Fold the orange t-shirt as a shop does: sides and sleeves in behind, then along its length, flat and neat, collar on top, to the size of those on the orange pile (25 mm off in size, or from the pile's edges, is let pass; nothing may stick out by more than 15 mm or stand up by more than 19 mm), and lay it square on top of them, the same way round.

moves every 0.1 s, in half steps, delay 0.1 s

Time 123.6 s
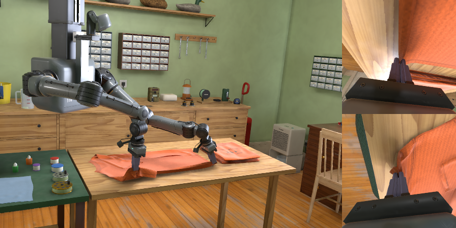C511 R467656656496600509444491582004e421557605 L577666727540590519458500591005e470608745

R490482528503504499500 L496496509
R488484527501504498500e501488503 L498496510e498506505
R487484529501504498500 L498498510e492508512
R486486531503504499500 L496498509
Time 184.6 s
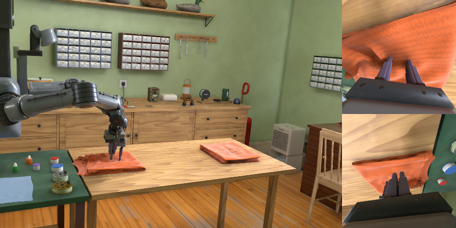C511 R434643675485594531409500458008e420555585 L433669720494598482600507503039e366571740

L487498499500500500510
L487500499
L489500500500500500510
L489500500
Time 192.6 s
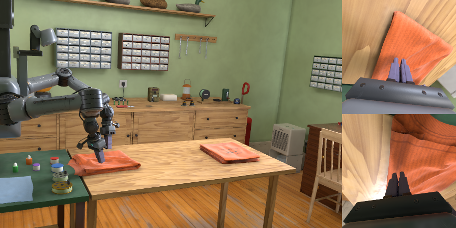C511 R420659682524595522425504566008e423563602 L421658735513594470567469433008e343560771

R489512504500522500500 L512512499503522493500
R489510504500522500500 L509512500503522493500
R490508502498520499500 L509510500503520493500e510510493
R489508504498518499500e498514523 L509508500502518495500e508516497
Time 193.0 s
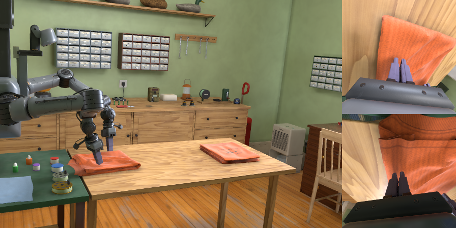C511 R418661682528595517438504578008e422565608 L423661735514594470552467421008e345561769

R490508508500516500500e506570507 L507508499502516495500e505512498
R494506504500512500500e509618491 L505508498502512496500e506506496
R498506495500508500500e504584486 L503504499501508498500
R502502495e498530495
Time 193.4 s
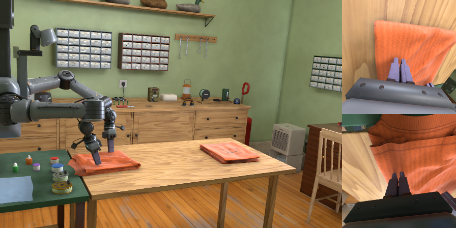C511 R416663684529595513447504585008e423579610 L425663735514594470541467415008e347564768

hold
hold
hold
R498500499
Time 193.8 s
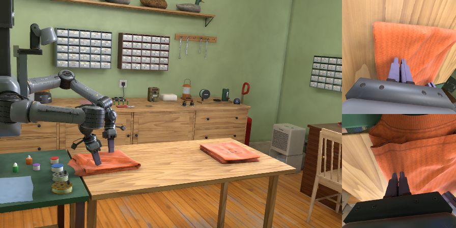C511 R416663683530595513449504586008e423583610 L425663735514594470540467414008e347563768

hold
L500498500
hold
L498500499
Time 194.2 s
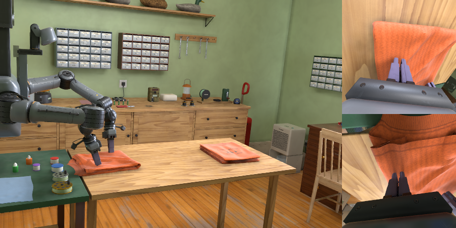C511 R416663683530595513449504586008e423583609 L425663734514594470540467414008e347563768

hold
hold
hold
R502502501498500499500 L500502500
R502504501
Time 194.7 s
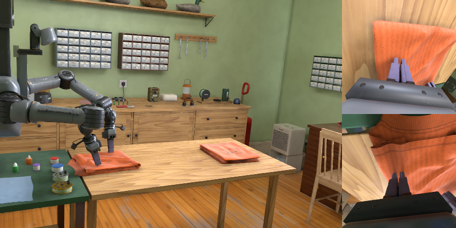C511 R416663683530595513449504586008e423583609 L425663734514594470540467414008e347563768

R502506501 L500502500
hold
R500504500 L501502498
R502504501
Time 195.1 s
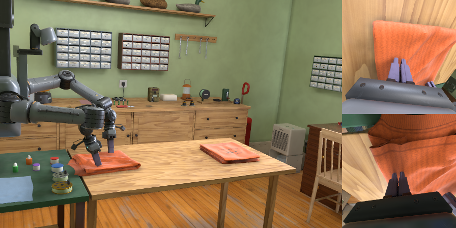C511 R417664683530595512449505586008e423583610 L424663734514594470540467414008e347563768

R502506501 L500502500
L500502500
R500504500
R502504501 L500502500
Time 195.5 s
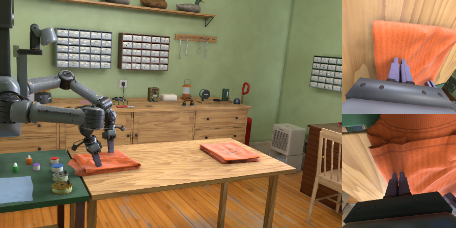C511 R417665683530595512449505586008e423584610 L425664734514594470540467414008e347563768

R502504501
hold
R500504500 L501500498
R502504501 L501502498
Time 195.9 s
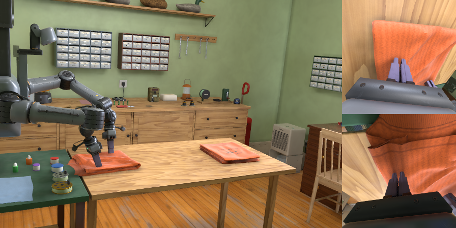C511 R417666684530595512449505586008e423584610 L425664734514594470540467414008e347564768

R502504501
R502504501
R502506501
L500502500
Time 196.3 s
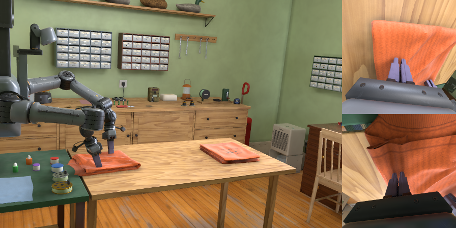C511 R417667684530595512449505586008e423585610 L425664734514594470540467414008e348564768

hold
hold
hold
R500502500 L500502500
Re502488501 L500504500
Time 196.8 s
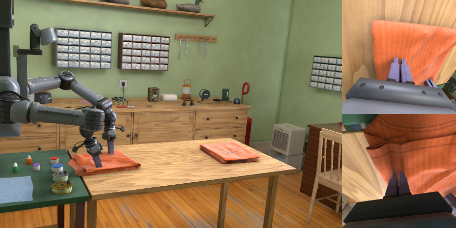C511 R418667684530595512449505586008e423585610 L425664734514594470540467414008e348564768

R500502500e500482504 L500506500
R500502500e500484504 L500506500
Re501486503 L502506501
Re500482504 L500508500
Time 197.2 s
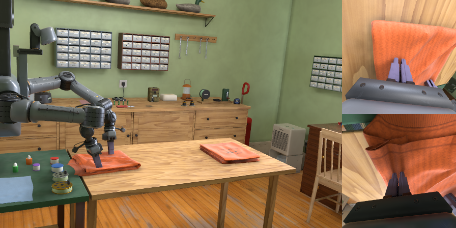C511 R418668684530595512449505586008e423582611 L425666734514594470540467414008e348565768

R500500500 L501506498
R500504500e504486502 L500506500
hold
hold
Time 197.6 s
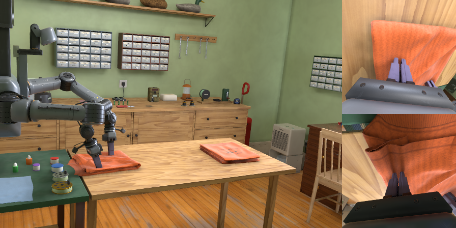C511 R418668684530595512449505586008e423579612 L425667734514594470540467414008e348566767

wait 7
R500502500 L500502500
R502504501
R502506501 L501502498
R502506501 L501502498
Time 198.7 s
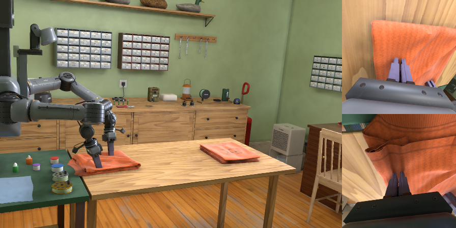C511 R418669684530595512449505586008e423579612 L425667734514594470540467414008e348566767

R502506501
L500502500
R502504501 L500504500
hold
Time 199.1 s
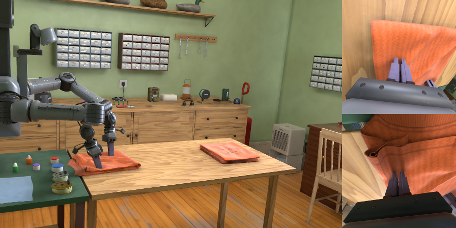C511 R418670684530595512449505586008e423579612 L425668734514594470540467414008e349566767

R502504501
R502504501 L502502501
hold
L501502498
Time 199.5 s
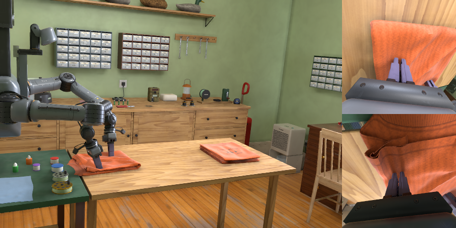C511 R418670684530595512449505586008e423580612 L425668734514594470540467414008e349566767

R503506499
L500502500
R501504498 L500502500
hold
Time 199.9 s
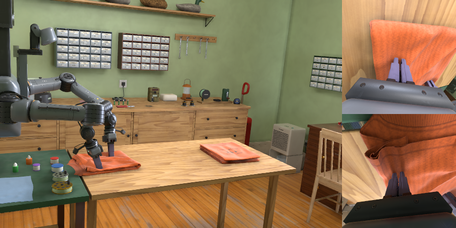C511 R418670684530595512448505586008e423580612 L425669734514594470540467414008e349567767

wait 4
L500506500
R502504501 L500508500
hold
hold
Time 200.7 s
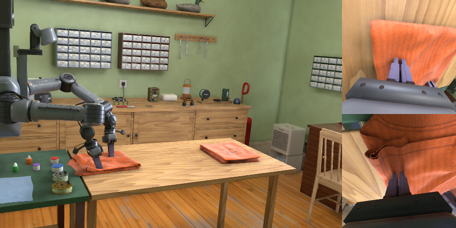C511 R418670684530595512449505586008e423580612 L425670734514594470540467414008e349567767

R506504501 L504502500
R512504503 L510502502
R515504505 L513502506
R517504506 L516502509
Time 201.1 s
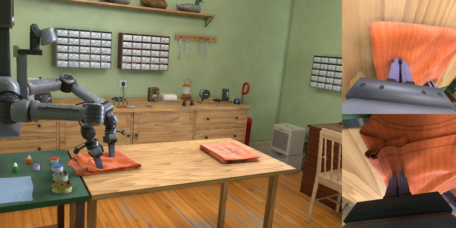C511 R419670685530595512449505586008e423580612 L427670734514594470540467414008e350568766

R518504508 L516502507
R518504508 L516502507
R521504507501496498500 L514502508503496499500
R525504507501492498500 L508502510501492498500
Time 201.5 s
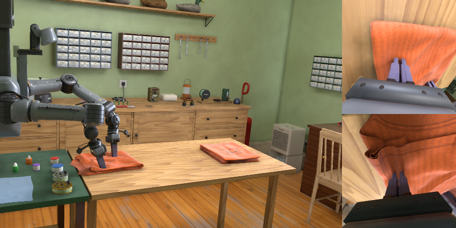C511 R423670686530595512448505585008e423580612 L430670736514594470540467414008e352569764

R530504507500488500500 L502502510500486500500
R532504506500482500500 L500502511500482500500
R534504507500480500500 L496502509500480500500
R534504507501480498500 L494502508500478500500
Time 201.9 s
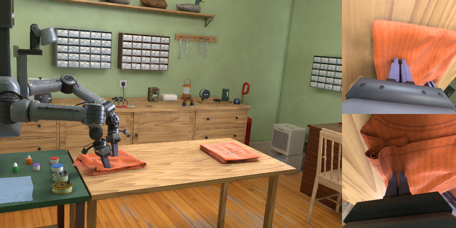C511 R429670688528595516439505579008e423580610 L431670738517594472549467419007e351569765

R530504507501480498500 L492502507500478500500
R528504506500480500500e502492490 L489502506500480500500
R528504506500480500500 L489502504500480500500
R527504508501480498500 L489502504500480500500
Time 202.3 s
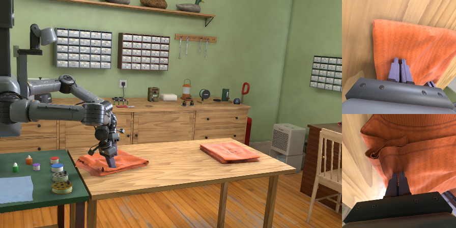C511 R435670690525595520428505569008e424579607 L429669739522594475561467428008e347570769

R524504506501482498500 L488502501500482500500
R522504505500484500500 L488502501500484500500
R519504506500484500500 L489502500500484500500
R517504506498484499500 L489502500500486500500
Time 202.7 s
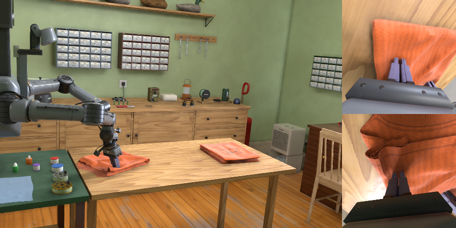C511 R440670692522595524419504558008e424578606 L427669740525594478570467437008e344570772

R514504504500486500500 L490502498499488502500
R512504503501490498500 L492502499499490502500
R506504501 L495502498500494500500
hold
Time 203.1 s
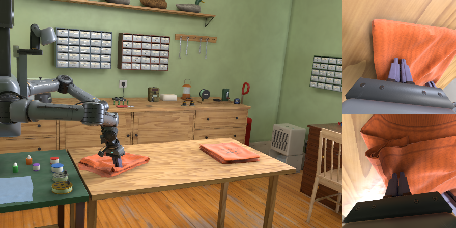C511 R443670693520595525414505551008e424578606 L425670740527594480576467444008e342571774

hold
hold
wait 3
R505504502500494500500 L496504500499496502500
R509504504500488500500 L492504499499490502500
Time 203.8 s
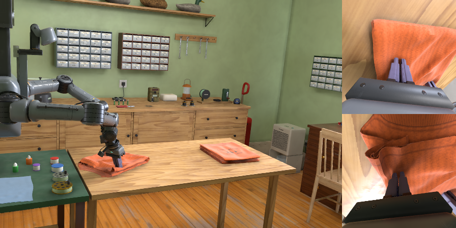C511 R443670693520595525414505550008e424578606 L425670740527594481576467444008e342571774

R511504505500486500500 L488502497500486500500
R511504505500484500500 L485502495500484500500
R512504508500484500500 L483504494499484502500e493496506
R514504508500482500500 L484504493499482502500
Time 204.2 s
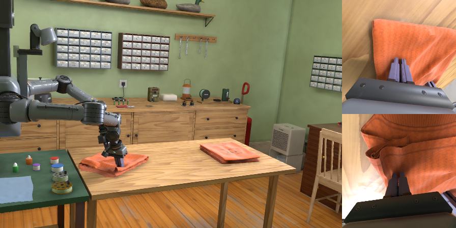C511 R445670694517595528409505540008e424578606 L423670739529594483582467453007e340571775

R514504508500480500500 L482502492500480500500
R514504508498480499500 L478504490500480500500
R513504510500478500500 L479502488500478500500
R514504513501476498500 L480502486500478500500
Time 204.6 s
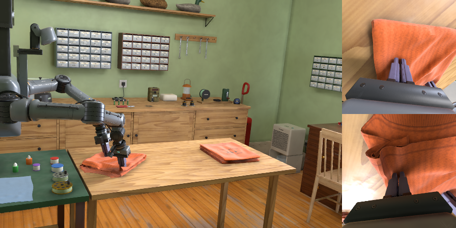C511 R448670696512595529404505526008e423577608 L419670737531594488588467466007e339571777

R514504513501476498500 L480504486499478502500
R513504515500476500500 L480502486499476502500
R513504515500476500500e496492524 L481502485500476500500
R510504516500476500500 L481502483500476500500
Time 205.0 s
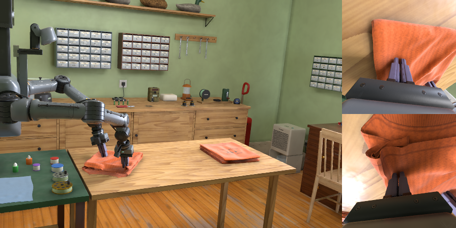C511 R451670699507595531400504508008e423577611 L415670734532594493593467482007e338572777

R509504515500476500500 L482502481500476500500
R510504518501476498500 L482504481500476500500
R510504518501478498500 L484504482500476500500e514496489
R508504517500478500500 L486502483499476502500e514498489
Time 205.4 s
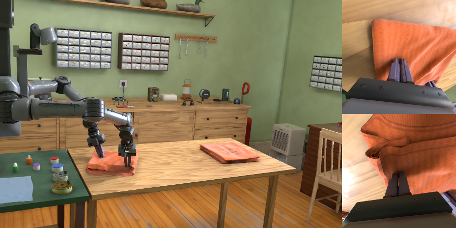C511 R453670703501595532401505490008e422576617 L412670731533594500594467499007e339573777

R506504516500478500500 L485502480499478502500e514500489
R506504516500478500500 L487502481500480500500e517504488
R504504515500478500500 L489504482500480500500e517504486
R504504515501480498500 L490504482500480500500
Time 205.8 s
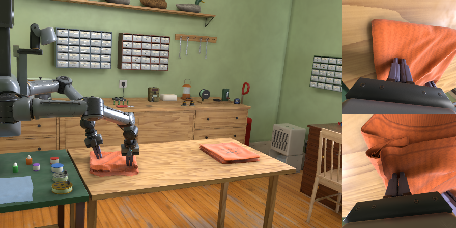C511 R455670706495595532404504474008e420576624 L409670727533594505593467514007e342572774

R502504514501482498500 L490502482500482500500
R501504513500484500500 L492502483499484502500
R501504512500486500500 L493502486499486502500
R500504509500488500500 L494502489500488500500
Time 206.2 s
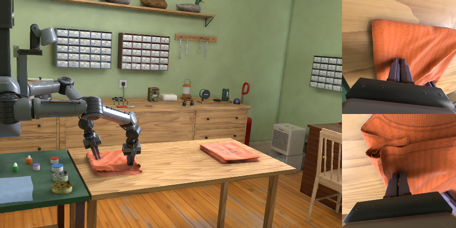C511 R456670709492595531408505461008e417577630 L408670724532594509591467527007e345573771

R499504506
L498502495
hold
hold
hold
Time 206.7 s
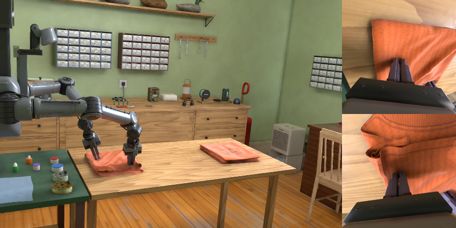C511 R456670710490595531410504458008e416577633 L407670723531594511589467530007e347573770

hold
B501501500
B502502500
B503502500
B504502500
B504503500
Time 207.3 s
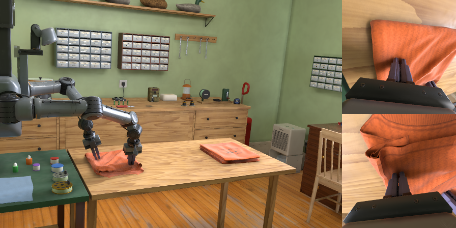C511 R456670711490595531410504458008e417577634 L407670723531594510589467530008e347573771

L501502503 B505504500
B505504500
B506504500
B506505500
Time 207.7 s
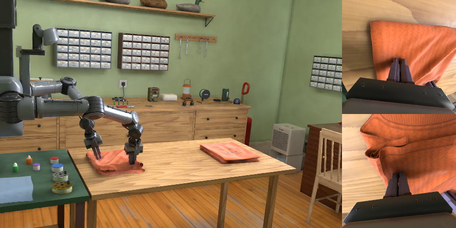C511 R458670714490595531410504458008e418577636 L409670726531594510589467530008e348573773

B507505500
B507505500
B508506500
B508506500
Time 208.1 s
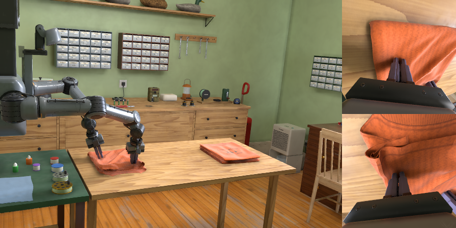C511 R460670717490595531410504458008e420577639 L411670729531594510589467530008e350573776

B508506500
B508506500
B508507500
B509507500
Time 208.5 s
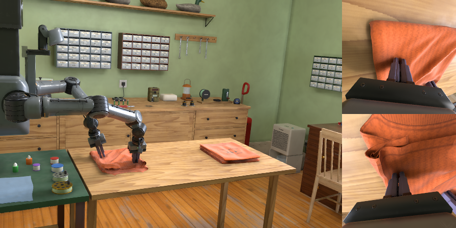C511 R462670721490595531410504458008e422577643 L413670733531594510589467530008e352573780

B509506500
B508506500
B508506500
B508506500
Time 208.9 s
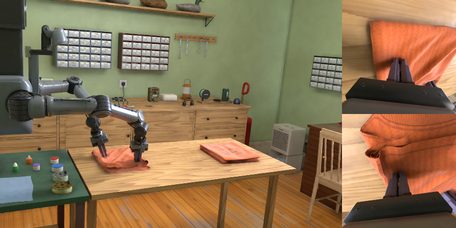C511 R464670725490595531410504458008e424577647 L415670737531594510589467530008e355573784

B507506500
B507505500
B507505500
B506505500
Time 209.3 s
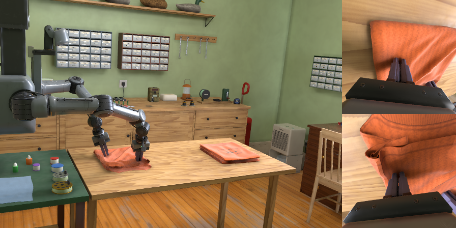C511 R466670729490595531410504458008e426577651 L417670741531594510589467530008e357573788

B505504500
R497504501 B505503500
B504503500
B504503500
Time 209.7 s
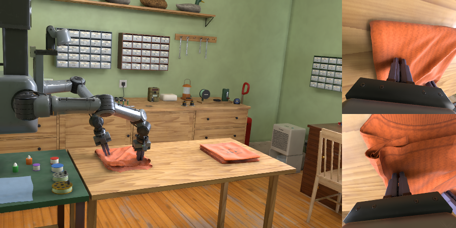C511 R467670731490595531410504458008e428577654 L418670743531594510589467530008e358573791

B503503500
B502502500
hold
B501500500
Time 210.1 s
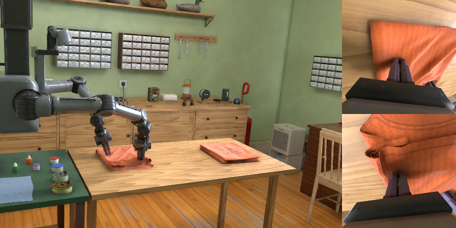C511 R468670733490595531409505458008e428577655 L419670745531594510589467530008e359573792

B503502500
B510508500
B519515500
B529521500
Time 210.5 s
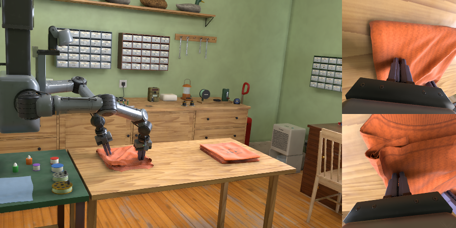C511 R469670735490595530409504458008e430577657 L420670747531594510590467530008e360573795

B537527500
B543533499
B547536499
B549538500
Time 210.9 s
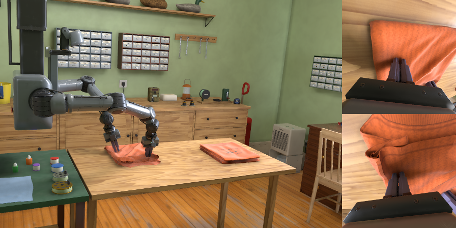C511 R480670754490595531409504458008e439577674 L431670766531594510590467530008e369573811

B550538500
B550537500
B547536500
B542532500
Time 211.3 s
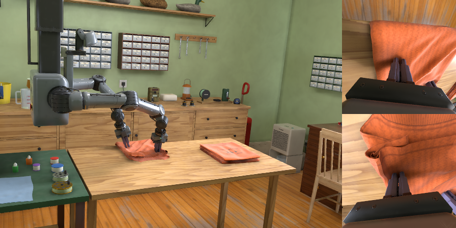C511 R493670779490595531409505458008e452577699 L444670791531594510590467530008e383573836

B536527500
B528521500
B519515499
B510508499
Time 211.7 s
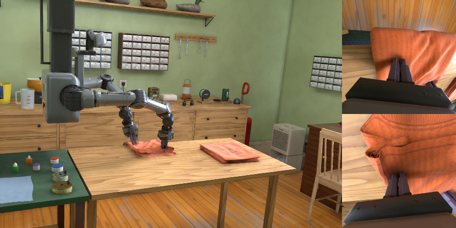C511 R502670796490595531409505458008e462577717 L453670808531594510590467530008e392573854

hold
hold
hold
hold
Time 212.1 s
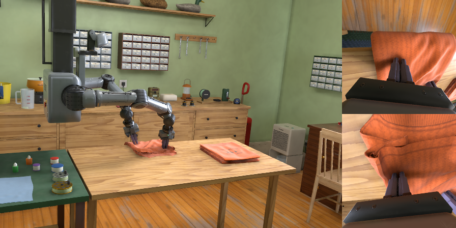C511 R503670797491595531409505458008e463577720 L454670810531594510590467530007e394573857

hold
hold
R498500499 L498500499
hold
hold
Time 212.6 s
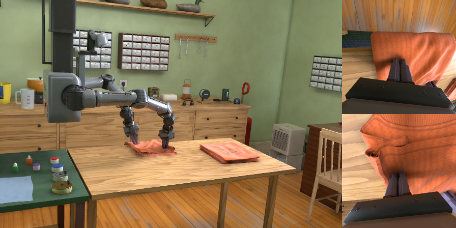C511 R503669797491595531409505458008e463577720 L454670810531594510590467530008e394573857

hold
R500502496 L502502496
R501502494 L502502495
R504502491 L502502490
R505502489 L504502486
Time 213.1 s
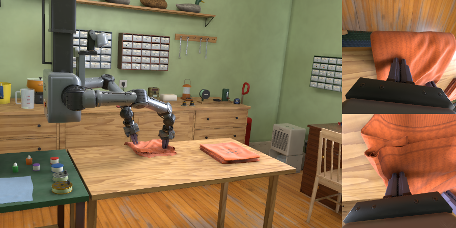C511 R503669797491595531409505458008e463577719 L454670809531594511590467530008e394573857

R504502486 L506502487
R504502486 L506502487
R505502489 L505502489
R503502493 L504502491
